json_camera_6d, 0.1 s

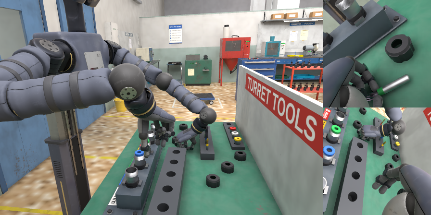R -20 106 566, 4 96 29, 51 -27 82, 52, tips 15 13 125, 23 80 125, 6 80 126, -10 41 66, -21 39 59. L 112 209 1013, 6 93 37, 98 2 -21, 1, tips 17 -34 106, 19 -57 107, 7 -45 63, -10 -42 56, -22 -42 51. Base. Camera 494, -4 -96 -29
{"right": {"position": [-0.020, 0.106, 0.566], "rotation": [-0.858, -0.120, 0.500, 0.513, -0.268, 0.816], "gripper": 0.052, "thumb": [0.015, 0.013, 0.125], "index": [0.023, 0.080, 0.125], "middle": [0.006, 0.080, 0.126], "ring": [-0.010, 0.041, 0.066], "little": [-0.021, 0.039, 0.059]}, "left": {"position": [0.112, 0.209, 1.013], "rotation": [0.208, -0.369, 0.906, 0.977, 0.024, -0.214], "gripper": 0.001, "thumb": [0.017, -0.034, 0.106], "index": [0.019, -0.057, 0.107], "middle": [0.007, -0.045, 0.063], "ring": [-0.010, -0.042, 0.056], "little": [-0.022, -0.042, 0.051]}, "base": [0.000, 0.000, 0.000]}

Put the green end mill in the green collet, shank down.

{"right": {"position": [-0.021, 0.106, 0.566], "rotation": [-0.858, -0.120, 0.500, 0.513, -0.267, 0.816], "gripper": 0.052, "thumb": [0.015, 0.014, 0.125], "index": [0.023, 0.080, 0.125], "middle": [0.006, 0.080, 0.126], "ring": [-0.010, 0.041, 0.066], "little": [-0.021, 0.039, 0.059]}, "left": {"position": [0.112, 0.201, 1.012], "rotation": [0.207, -0.369, 0.906, 0.977, 0.024, -0.214], "gripper": 0.001, "thumb": [0.018, -0.038, 0.104], "index": [0.019, -0.052, 0.105], "middle": [0.007, -0.045, 0.063], "ring": [-0.011, -0.042, 0.057], "little": [-0.021, -0.042, 0.051]}, "base": [0.000, 0.000, 0.000]}
